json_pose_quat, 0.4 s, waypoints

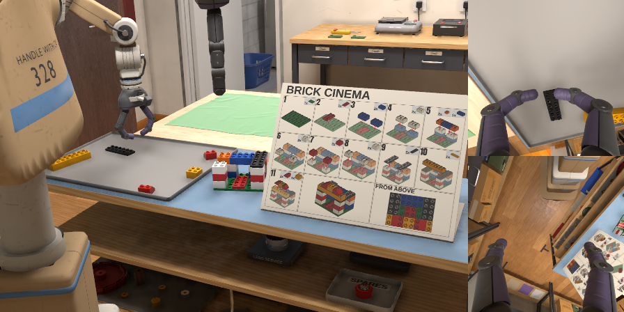R 375 -163 410, 0 0 -100, 0 100 0, 126, tips 0 -74 146, 0 74 147. L 144 612 61, 0 0 -100, -76 -65 0, 23, tips 0 20 130, 0 -20 130. Base. Camera 362 -989 594, 3 93 -36, 100 -6 -5
{"right": {"position": [0.375, -0.163, 0.410], "rotation": [0.001, 0.000, -1.000, 0.001], "gripper": 0.126, "thumb": [0.000, -0.074, 0.146], "index": [0.000, 0.074, 0.147]}, "left": {"position": [0.144, 0.612, 0.061], "rotation": [0.002, 0.909, -0.417, 0.000], "gripper": 0.023, "thumb": [0.000, 0.020, 0.130], "index": [0.000, -0.020, 0.130]}, "base": [0.000, 0.000, 0.000]}

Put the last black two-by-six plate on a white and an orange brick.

{"right": {"rotation": [0.000, 0.000, -1.000, 0.000]}, "left": {"position": [0.083, 0.660, 0.043], "rotation": [0.000, 0.942, -0.335, -0.003]}}
